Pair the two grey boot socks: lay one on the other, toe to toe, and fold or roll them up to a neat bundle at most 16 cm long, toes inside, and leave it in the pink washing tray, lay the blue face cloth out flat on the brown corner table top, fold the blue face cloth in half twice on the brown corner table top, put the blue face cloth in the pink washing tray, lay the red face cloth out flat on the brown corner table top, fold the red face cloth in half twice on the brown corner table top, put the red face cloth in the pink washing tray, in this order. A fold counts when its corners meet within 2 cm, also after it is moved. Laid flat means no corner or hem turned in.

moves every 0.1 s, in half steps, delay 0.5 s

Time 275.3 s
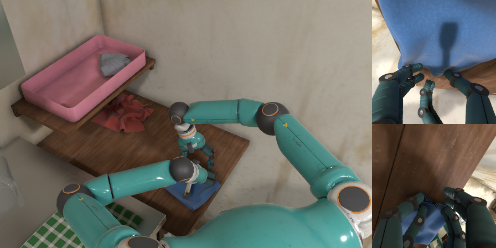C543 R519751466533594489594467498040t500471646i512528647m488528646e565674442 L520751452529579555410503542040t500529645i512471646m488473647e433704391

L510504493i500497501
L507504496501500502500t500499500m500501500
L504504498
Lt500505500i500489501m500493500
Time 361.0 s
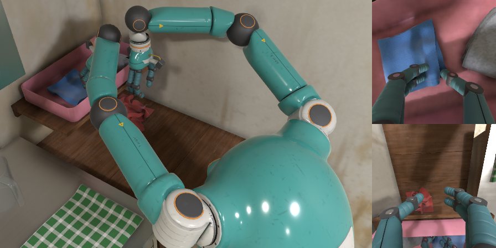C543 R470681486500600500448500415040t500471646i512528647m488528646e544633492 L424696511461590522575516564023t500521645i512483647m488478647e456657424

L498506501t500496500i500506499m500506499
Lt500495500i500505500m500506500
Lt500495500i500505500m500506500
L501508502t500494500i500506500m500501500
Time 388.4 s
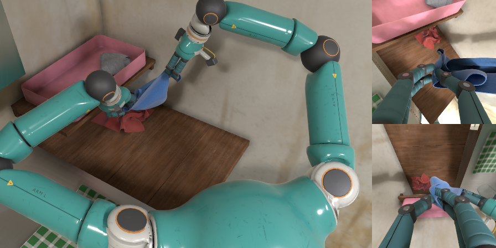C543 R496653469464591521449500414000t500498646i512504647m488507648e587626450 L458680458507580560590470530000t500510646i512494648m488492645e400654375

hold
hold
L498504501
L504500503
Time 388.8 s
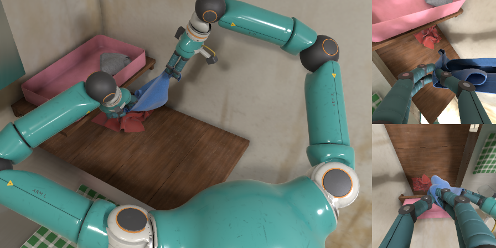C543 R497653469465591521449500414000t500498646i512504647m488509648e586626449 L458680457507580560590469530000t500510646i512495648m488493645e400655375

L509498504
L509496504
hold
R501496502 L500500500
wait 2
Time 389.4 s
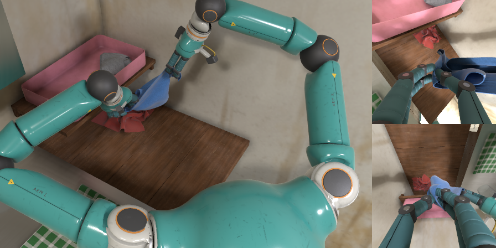C543 R497652469465591521448500414000t500498646i512504647m488508648e586626449 L460680458507580559590470530000t500510646i512495648m488493645e400654376

L500500500500500500500
hold
hold
hold
R501500502500500500500
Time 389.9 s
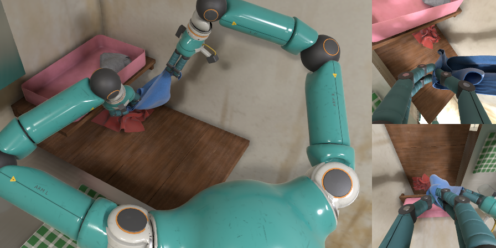C543 R497651469464591522448500415000t500498646i512504647m488508648e587626449 L461679458507580559590470530000t500510646i512495648m488492645e401654378

Lt500485492i500512493m500506497
Lt500503498i500494498m500492500
Lt500520500i500477499m500478502
Lt500525500i500478499m500476501
Lt500522501i500477500m500480501
Lt500511500m500490500
Li500493500
Lm500499500
hold
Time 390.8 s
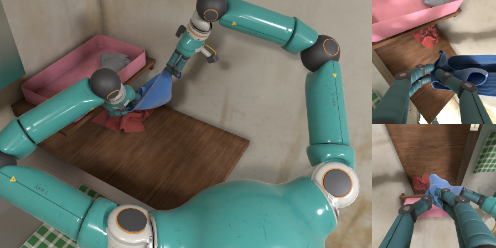C543 R497652470464591522448500415000t500498646i512504647m488507648e587626449 L461679458507580559590470531009t500513645i512489647m488486646e401654378

hold
Lt500499500
hold
hold
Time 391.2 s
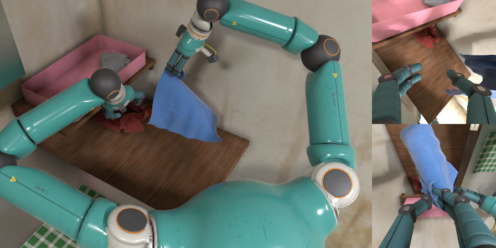C543 R497651469464591522448500415000t500498646i512504647m488507648e587626449 L461679458507580559590470530050t500534646i512468647m488467647e401654378

hold
hold
L492492486
L483486468
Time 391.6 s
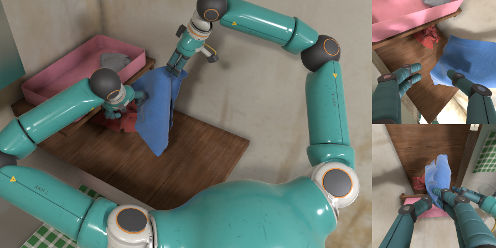C543 R497651469464591522448500415000t500498646i512504647m488507648e587626449 L461679458507580559590470530050t500534646i512467647m488467647e401654378

L477486453501502497500
L473494446501504490500
L476510456505504484500
L482526471506506481500
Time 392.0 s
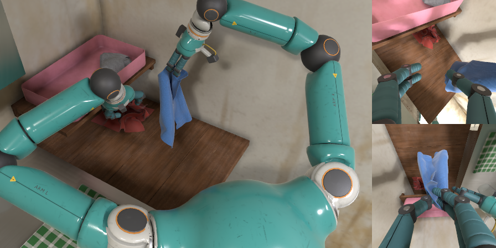C543 R497651469464591522448500415000t500498646i512504647m488507648e587626449 L461679458507580559590470530050t500534646i512467647m488467647e401654378

R500500500 L487528480504506482500
L492520486503504485500
L496510493502502492500
hold
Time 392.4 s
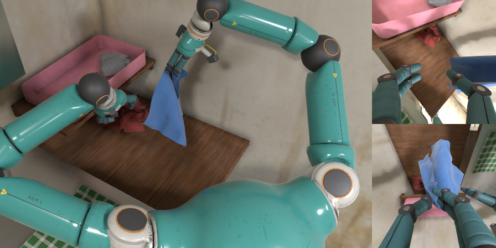C543 R497651469464591522448500415000t500498646i512504647m488507648e587626449 L456677449510580560590467529050t500534646i512467647m488467647e398652365

hold
hold
hold
hold
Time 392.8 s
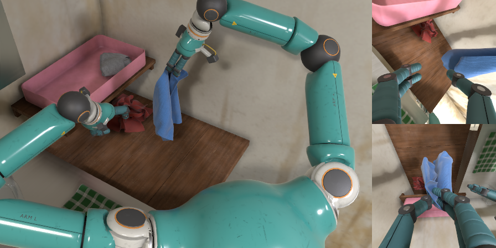C543 R497651469464591522448500415000t500498646i512504647m488507648e587626449 L453682444522575562585454524050t500534646i512467647m488467647e396652349

hold
hold
hold
hold
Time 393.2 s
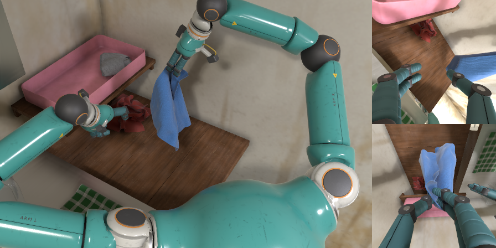C543 R497651469464591522448500415000t500498646i512504647m488507648e587626449 L453682444523575562585453524050t500534646i512467647m488467647e396652347

hold
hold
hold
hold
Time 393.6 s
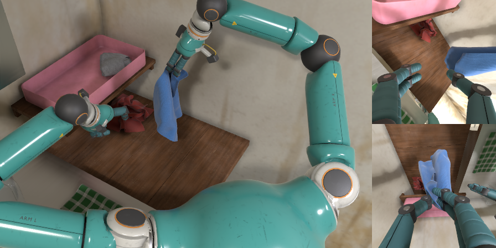C543 R497651469464591522448500415000t500498646i512504647m488507648e587626449 L453682444523575562585453524050t500534646i512467647m488467647e396652347

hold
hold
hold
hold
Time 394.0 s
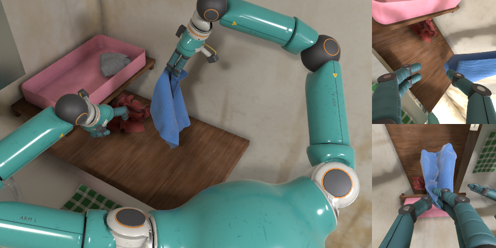C543 R497651469464591522448500415000t500498646i512504647m488507648e587626449 L453682444523575562585453524050t500534646i512467647m488467647e396652347

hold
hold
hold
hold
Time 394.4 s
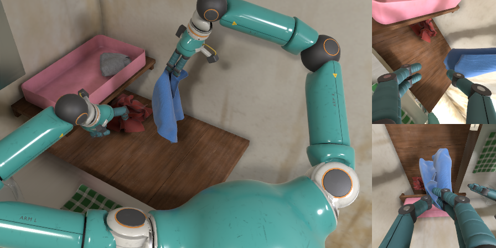C543 R497651469464591522448500415000t500498646i512504647m488507648e587626449 L453682444523575562585453524050t500534646i512467647m488467647e396652347

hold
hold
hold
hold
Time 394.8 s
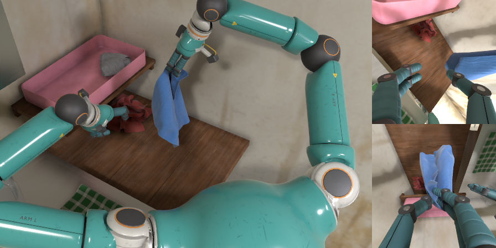C543 R497651469464591522448500415000t500498646i512504647m488507648e587626449 L453682444523575562585453524050t500534646i512467647m488467647e396652347

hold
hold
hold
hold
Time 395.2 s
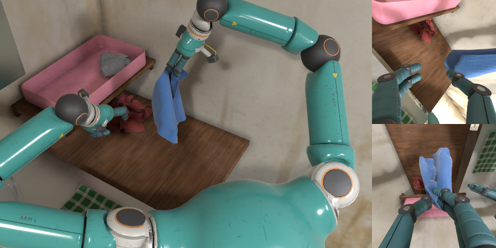C543 R497651469464591522448500415000t500498646i512504647m488507648e587626449 L453682444523575562585453524050t500534646i512467647m488467647e396652347

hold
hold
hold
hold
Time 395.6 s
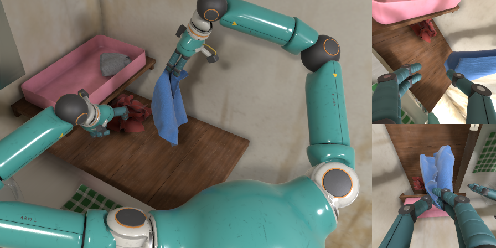C543 R497651469464591522448500415000t500498646i512504647m488507648e587626449 L453682444523575562585453524050t500534646i512467647m488467647e396652347

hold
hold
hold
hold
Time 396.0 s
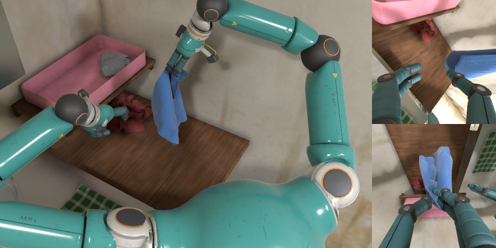C543 R497651469464591522448500415000t500498646i512504647m488507648e587626449 L453682444523575562585453524050t500534646i512467647m488467647e396652347

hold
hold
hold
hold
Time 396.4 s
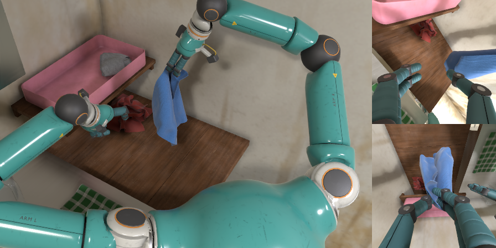C543 R497651469464591522448500415000t500498646i512504647m488507648e587626449 L453682444523575562585453524050t500534646i512467647m488467647e396652347

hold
R501500502502490499500
R501502502504478500500
R502504504504466500500
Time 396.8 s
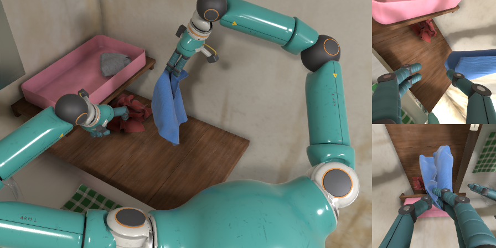C543 R497651469464591522448500415000t500498646i512504647m488507648e587626449 L453682444523575562585453524050t500534646i512467647m488467647e396652347

R500504504506460499500
R500506504509458500500
R499506503509456500500
R501506502508456498500
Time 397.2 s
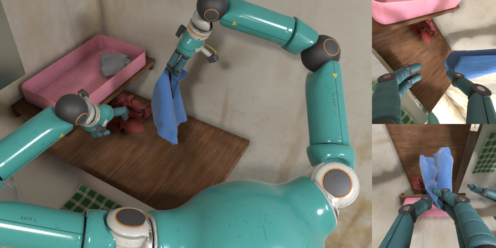C543 R497651470463591521453501412000t500498646i512504647m488507648e587627450 L453682444523575562585453524050t500534646i512467647m488467647e396652347

R499504503508456498500
R500504504508456498500
R500506504508456498500
R500506504506456499500
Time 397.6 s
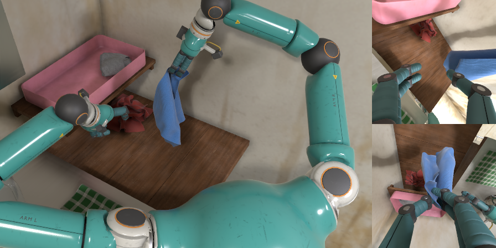C543 R497652470459590515477506403000t500498646i512503647m488507648e589630452 L453682444523575562585453524050t500534646i512467647m488467647e396652347

R499504503507456501500
R499504503509456500500t500517490
R499506503508458498500
R499506503508458498500
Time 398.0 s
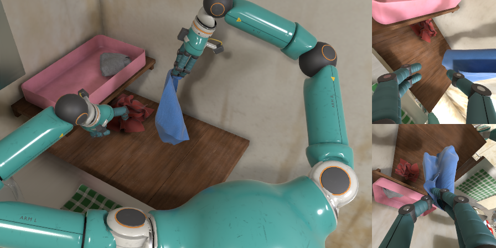C543 R497654471456590506511512401000t500498646i512502647m488507648e588634454 L453682444523575562585453524050t500534646i512467647m488467647e396652347

R499504503509460500500
R500504504506464499500
R500504504506470499500
R499502503504476500500
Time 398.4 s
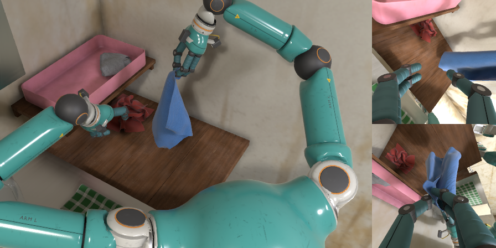C543 R497655471457590496546518413000t500499645i512501647m488507647e585638456 L453682444523575562585453524050t500534646i512467647m488467647e396652347

R500502500504482500500
R500502500502490499500
hold
hold
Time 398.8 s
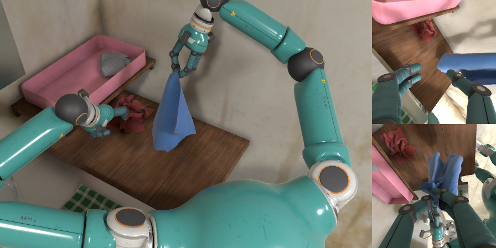C543 R497656472460591489567522429000t500499645i512502647m488507647e582639456 L453682444523575562585453524050t500534646i512467647m488467647e396652347

hold
hold
hold
R499498498
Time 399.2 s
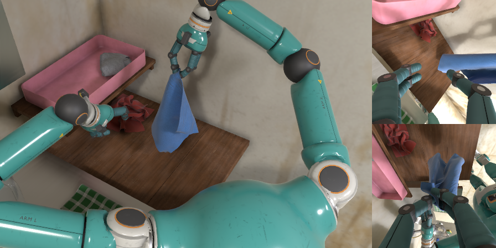C543 R497657472462591487576523440000t500499645i512502647m488507647e580640457 L453682444523575562585453524050t500534646i512467647m488467647e396652347

hold
hold
hold
hold
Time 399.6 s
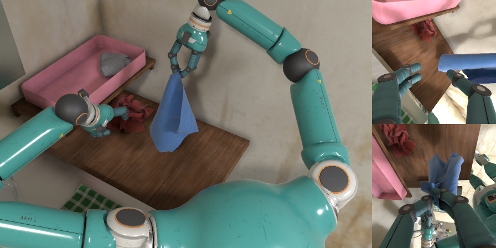C543 R497657472462591486576523440000t500499645i512502647m488507647e580640457 L453682444523575562585453524050t500534646i512467647m488467647e396652347

hold
hold
hold
hold
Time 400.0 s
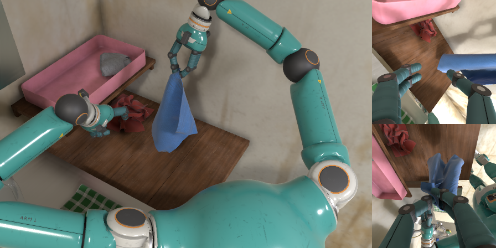C543 R497656472462591487576523440000t500499645i512502647m488507647e580640456 L453682444523575562585453524050t500534646i512467647m488467647e396652347

hold
hold
hold
hold
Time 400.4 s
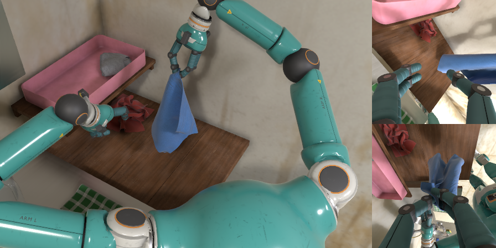C543 R497656472462591486576523440000t500499645i512502647m488507647e580640456 L453682444523575562585453524050t500534646i512467647m488467647e396652347

hold
hold
hold
hold
hold
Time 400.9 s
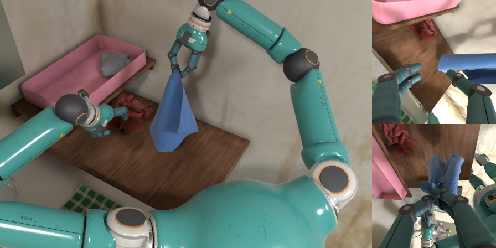C543 R497656472462591486576523440000t500499645i512502647m488507647e580640456 L453682444523575562585453524050t500534646i512467647m488467647e396652347

hold
hold
L507500501494494492500t500499500i500501500m500501500
L514500501489488483500t500494499i500505499m500505499
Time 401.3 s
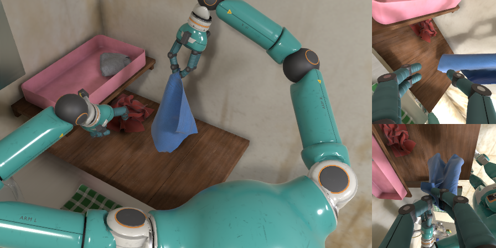C543 R497656472462591486576523440000t500499645i512502647m488507647e580640456 L453682444523575562585453524050t500534646i512467647m488467647e396652347

L520502503483484477500t500496500i500504500m500504500
L524502503480480472500t500495499i500504499m500504499
L527502504479478470500t500488497i500509498m500509498
L529502503478478471500t500497500i500502500m500502500
L529502503477478469500t500502501i500499501m500500501
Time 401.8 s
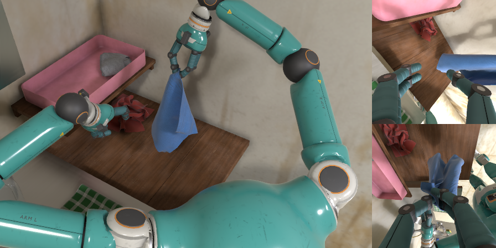C543 R497656472462591487576523440000t500499645i512502647m488507647e580640456 L454682444525576561582451528049t500533646i512467647m488467647e396652348

L527502504478476468500
L527502504479476470500
L529504503478478471500m500499500
L529504503477478469500
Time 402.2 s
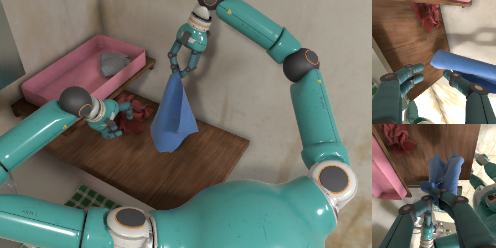C543 R497656472462591487576523440000t500499645i512502647m488507647e580640456 L460683444532578553565441548033t500524644i512475645m488474645e396654355

L527502504478478468500
L526502502479478470500e503498510
L528504501478478471500
L528504501478478468500
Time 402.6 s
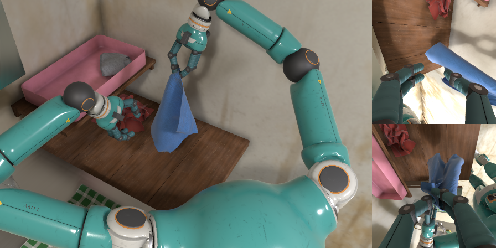C543 R497656472462591487576523440000t500499645i512502647m488507647e580640456 L466683445541578546540439568039t500528645i512472647m488473647e396656361

L527506504478476468500
L527504504478476471500
R500500500 L528504501478478471500
L528504501478478468500
